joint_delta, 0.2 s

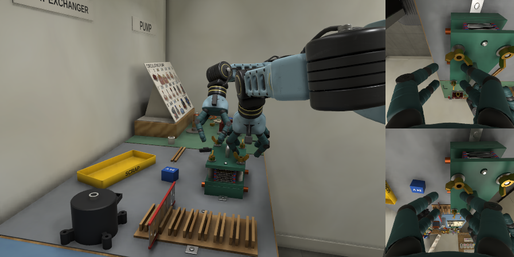R joints 72 41 -79 92 -84 67 46, 508 -73 128, 1 50 -87, -100 2 0, 37, tips 19 -28 131, 19 26 131, -19 28 131, -19 -28 131. L joints 83 41 -96 115 -90 54 70, 401 0 128, -1 -50 -86, 100 -1 -1, 39, tips 18 27 131, 19 -28 131, -19 -28 131, -19 28 131. Torso joints 789. Base. Camera 420 773 374, 17 -95 -25, -98 -18 3

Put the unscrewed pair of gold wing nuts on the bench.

R492538507519513505479502t500500500i500502500m500500500r500500500 L497541504508517505462501t500500500 B500500500
